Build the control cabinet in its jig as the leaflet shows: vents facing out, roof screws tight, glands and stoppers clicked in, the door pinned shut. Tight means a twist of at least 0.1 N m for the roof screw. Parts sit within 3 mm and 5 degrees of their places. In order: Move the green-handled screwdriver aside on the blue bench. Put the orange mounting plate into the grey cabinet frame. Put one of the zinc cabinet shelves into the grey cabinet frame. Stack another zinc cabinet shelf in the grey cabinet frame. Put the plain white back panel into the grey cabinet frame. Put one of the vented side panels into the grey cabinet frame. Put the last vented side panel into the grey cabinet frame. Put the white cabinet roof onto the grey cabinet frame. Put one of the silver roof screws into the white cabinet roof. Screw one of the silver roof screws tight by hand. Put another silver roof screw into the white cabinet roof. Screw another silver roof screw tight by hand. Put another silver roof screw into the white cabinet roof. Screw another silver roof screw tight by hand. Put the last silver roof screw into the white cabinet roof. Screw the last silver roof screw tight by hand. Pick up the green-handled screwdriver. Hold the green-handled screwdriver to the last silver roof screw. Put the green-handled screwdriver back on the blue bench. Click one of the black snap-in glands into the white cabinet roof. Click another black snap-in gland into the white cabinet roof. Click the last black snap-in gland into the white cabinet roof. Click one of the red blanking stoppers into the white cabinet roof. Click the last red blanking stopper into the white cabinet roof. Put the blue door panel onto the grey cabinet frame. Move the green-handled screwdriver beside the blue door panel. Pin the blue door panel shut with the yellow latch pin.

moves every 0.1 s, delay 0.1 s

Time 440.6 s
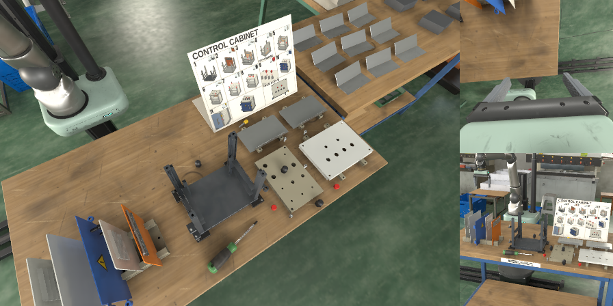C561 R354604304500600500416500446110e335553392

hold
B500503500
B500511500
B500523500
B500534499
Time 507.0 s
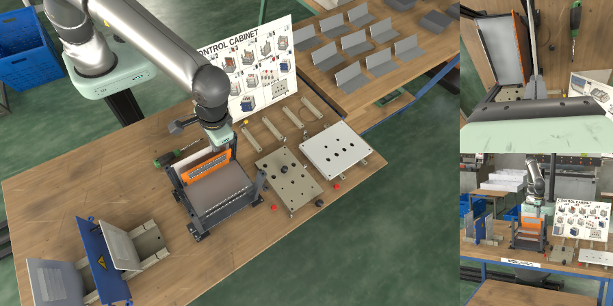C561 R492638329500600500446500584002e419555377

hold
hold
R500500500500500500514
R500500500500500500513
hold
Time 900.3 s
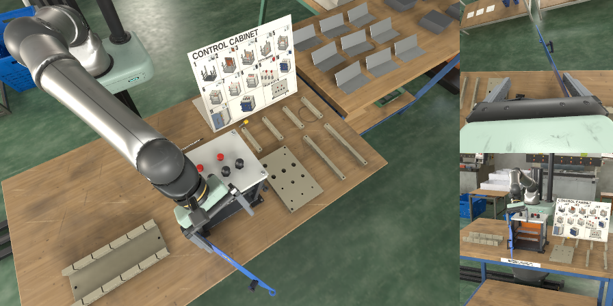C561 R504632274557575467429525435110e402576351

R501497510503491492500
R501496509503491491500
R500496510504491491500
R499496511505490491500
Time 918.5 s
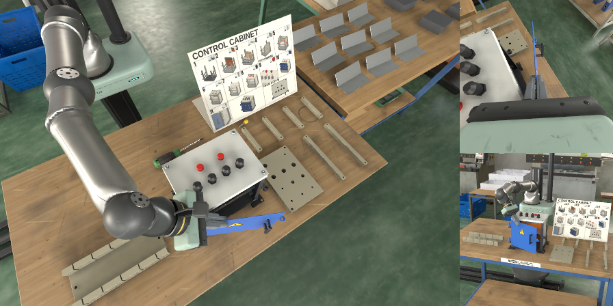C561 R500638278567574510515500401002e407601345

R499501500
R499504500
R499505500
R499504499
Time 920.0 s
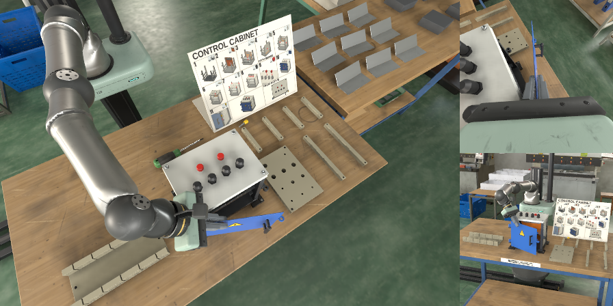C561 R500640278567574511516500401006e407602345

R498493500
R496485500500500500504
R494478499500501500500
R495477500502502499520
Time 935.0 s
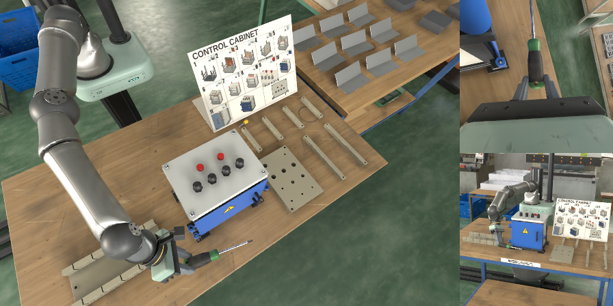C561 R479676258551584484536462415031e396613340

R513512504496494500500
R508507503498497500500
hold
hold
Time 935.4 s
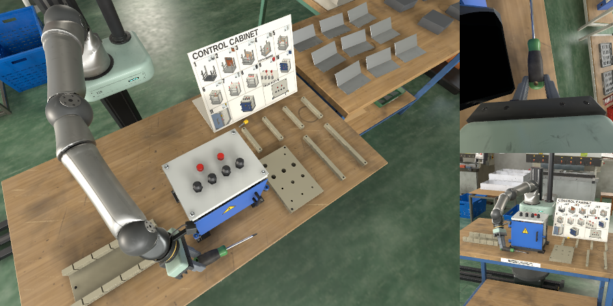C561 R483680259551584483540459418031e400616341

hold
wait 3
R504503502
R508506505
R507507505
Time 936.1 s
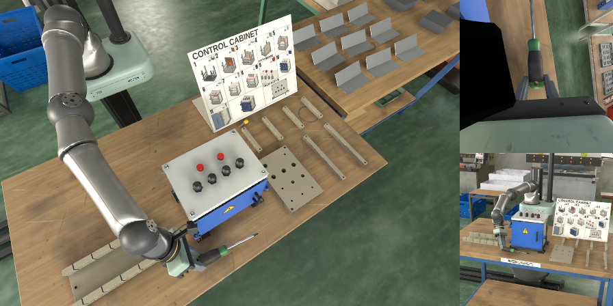C561 R484681259551584484540459418031e401617341

R503505502
R501503500
hold
hold
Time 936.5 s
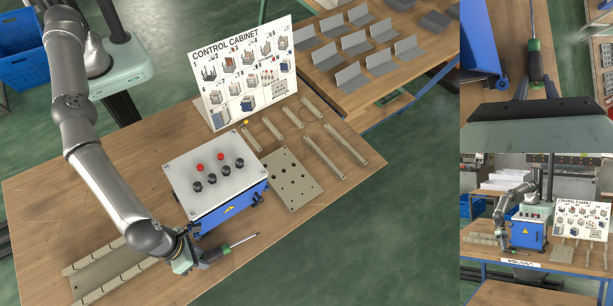C561 R485682260551584484540459418031e402618342

R500501500500500500504
hold
R500501500500500500515
R500500500500500500508
R500501501
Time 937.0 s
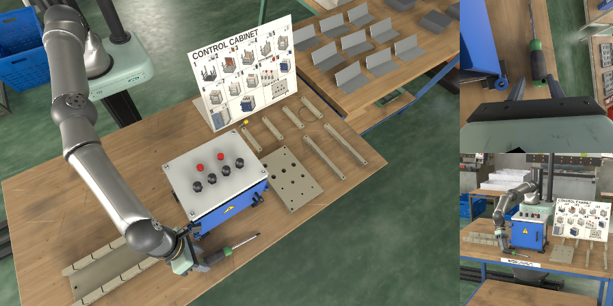C561 R485682260551584483540459418046e402618342

hold
R500500500500499500504
R500499500
hold
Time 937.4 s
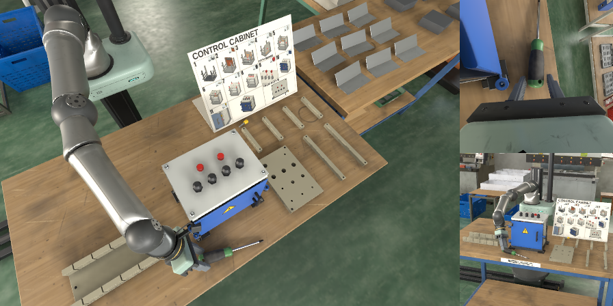C561 R485682260551584484541459418043e402618342

R500499500
hold
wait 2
R501498499
R501496499498501499500
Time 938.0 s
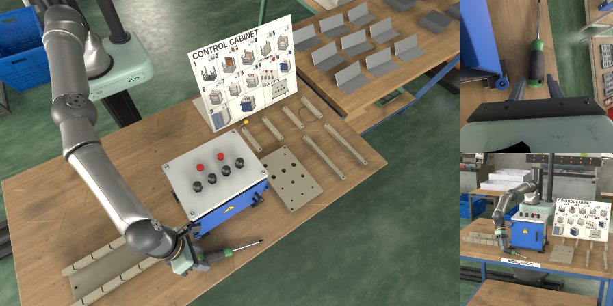C561 R485682260551584484541459418044e402618342

R501497498
R500498496498500499500
R502500496498499499500
R501499496497500499500
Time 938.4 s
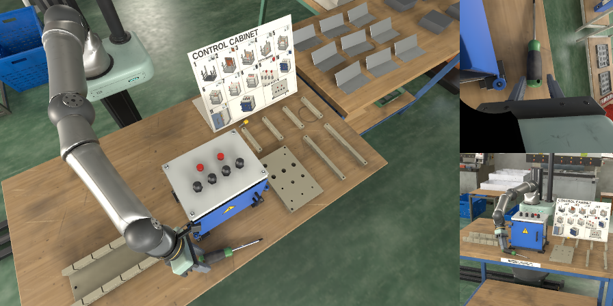C561 R486681259553583481540456420044e401617341

R501499496
R501500497498500500500
R501501499
hold
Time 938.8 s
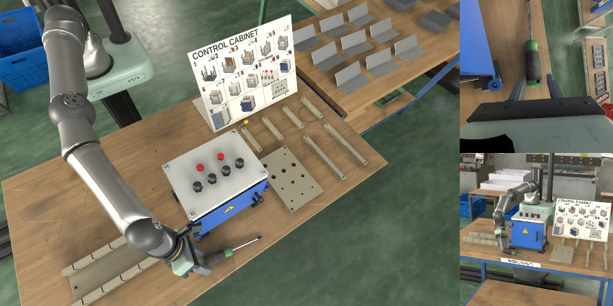C561 R487681258553582478540453421044e401617341

hold
hold
hold
R501497496497500499500
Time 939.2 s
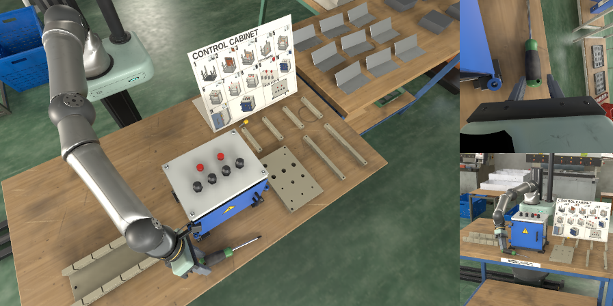C561 R486681258553582478540453421044e401617341

R501493493494500498500
R495490494495500498500e481491494
R487487497
R480483498
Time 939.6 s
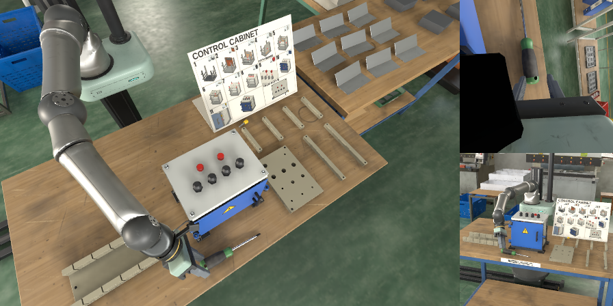C561 R484677255555579473539448424044e394613339

R475480500500500501500
R470475507501499503500
R467470514502499506500
R465466519503499508500
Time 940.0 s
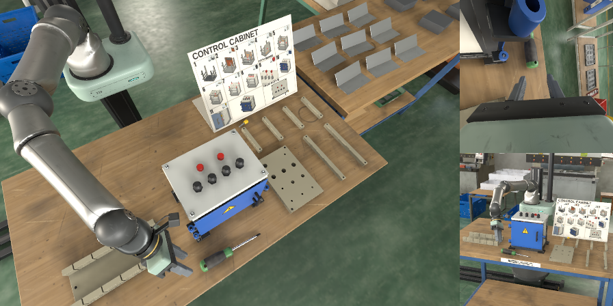C561 R471666258551582474541450424044e380598337

R464463522504498509500
R466459524503498510500
R472456526503498510500
R480453529502498511500e490459518
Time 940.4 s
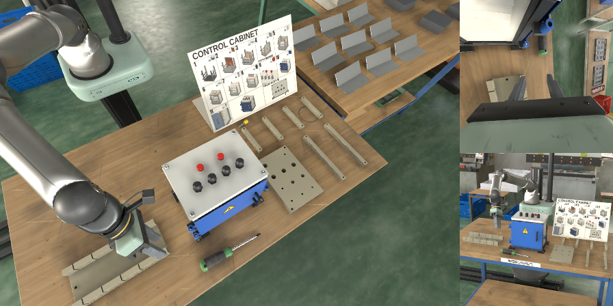C561 R458650267541588478548458423044e371583341

R486450530501498511500
R490448532501498511500
R493449535501498512495
R498456542501497512500
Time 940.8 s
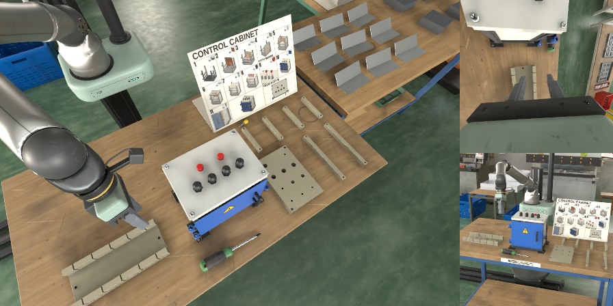C561 R451626283524595480557469424039e369560353

R503464549500497512492
R509475554500498512500e511473525
R514485556501498511493e514479522
R515491553501498510500e516482521
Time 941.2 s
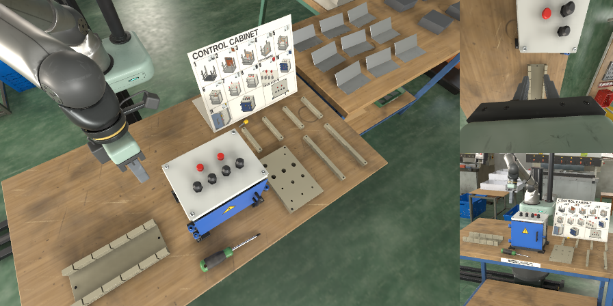C561 R454615302510598481563478426024e372549362

R514493548500498508500
R510496535500499506500
R506498521501499504500
R503499510
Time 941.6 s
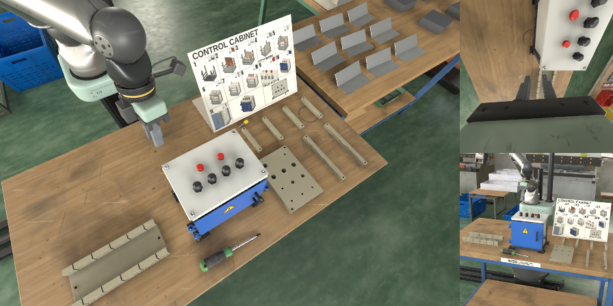C561 R459613321500598481567486427024e379542371

R501500503501500500503
R500500500500500500500
hold
R500500500500500500495
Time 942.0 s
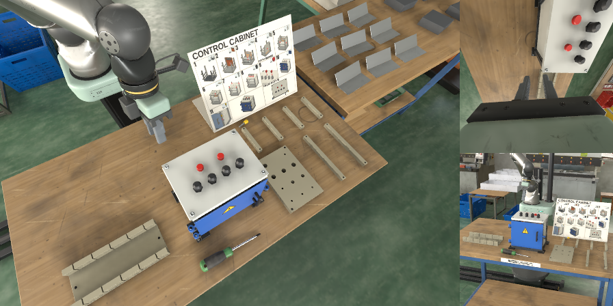C561 R460613322499598481568487428027e379542371

R500500500
hold
hold
B500504500
B500516500
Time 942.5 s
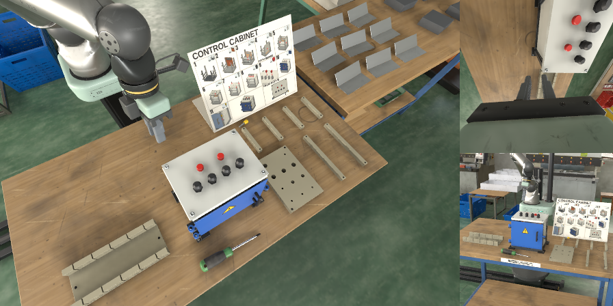C561 R460613322499598481568487427022e379542371

B499531500
B499544500
B500552500
B500554500
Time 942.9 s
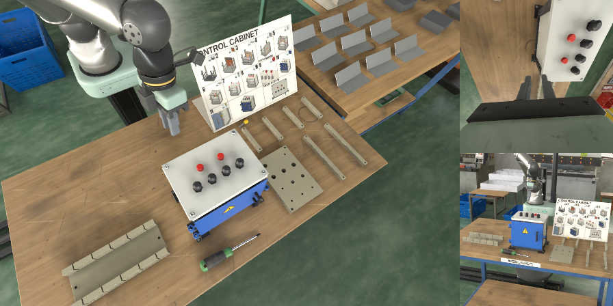C561 R470612329500598481568487427022e389542377

B499551500
B499543500
B500532499
B500516499
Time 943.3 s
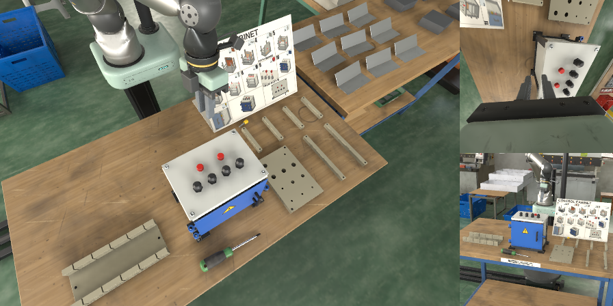C561 R489612341499598481568487427022e408542389

hold
hold
hold
hold
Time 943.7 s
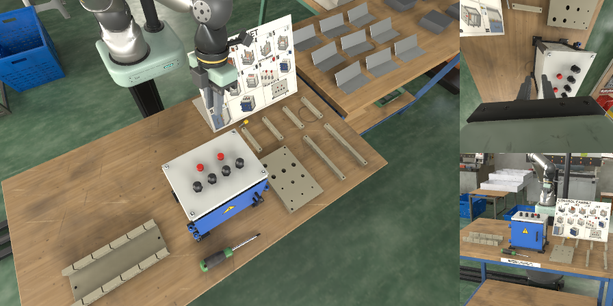C561 R491613342499598481567487427022e411542391

hold
R501500501
R504502508500500502500
R509504517500499504500
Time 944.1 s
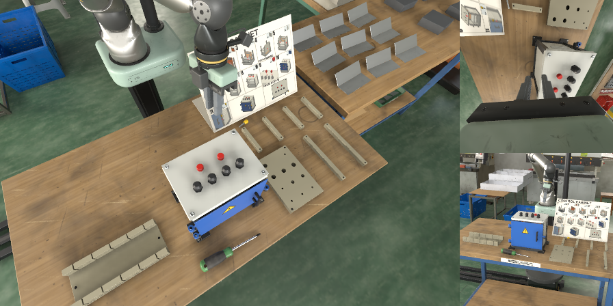C561 R492613342499598481567487427022e411542391

R516507529499498507500
R521510539499498510500
R526513547499498513500
R528517549499498513500
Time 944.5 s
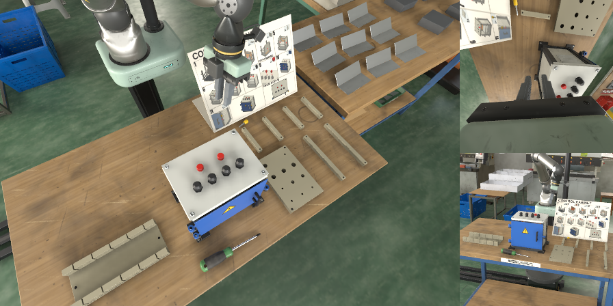C561 R500616357487597481570495429022e425543394

R527524547499498512500e543518502
R525531541499498511500
R522541533500498509500
R520547526500498507500
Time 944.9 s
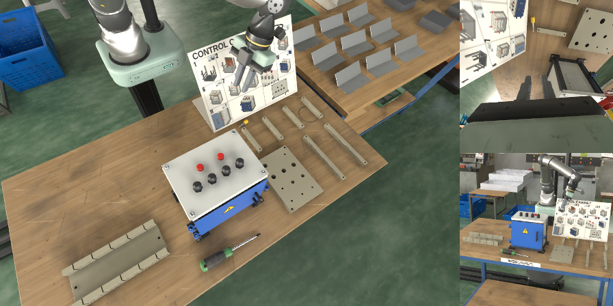C561 R510626374472594479572506431022e439550395

R517550520499499506500
R516552517499499505500e532533498
R514553515500499504500
R512551513500499503500
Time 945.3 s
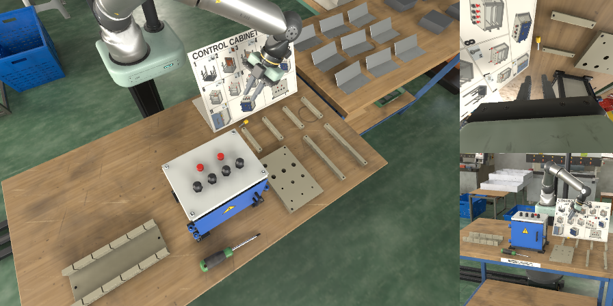C561 R519648384463590477573513433022e456563395

R508545509500499502500
R503539505500500501500
R500531501
R500522500
